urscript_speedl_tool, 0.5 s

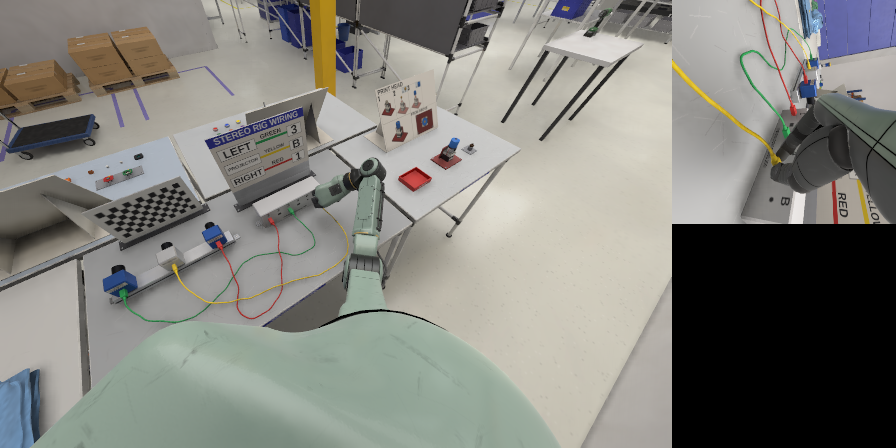R -67 673 599, -43 76 49, -80 -7 -59, 0, tips 19 43 149, 21 69 151, 8 54 76, -14 52 67. Base. Head 34 54. Camera 748, 0 81 59, 100 0 0

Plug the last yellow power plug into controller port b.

speedl(in_tool([-0.004, -0.035, 0.032, 0.02, 0.00, 0.01]), a=5)
rq_move(255)
set_thumb([0.000, 0.000, 0.000])
set_index([0.000, 0.000, 0.000])
set_middle([0.000, 0.000, 0.000])
set_ring([0.000, 0.000, 0.000])
set_base([0.000, 0.000, 0.000])
set_head([0.00, 0.00])
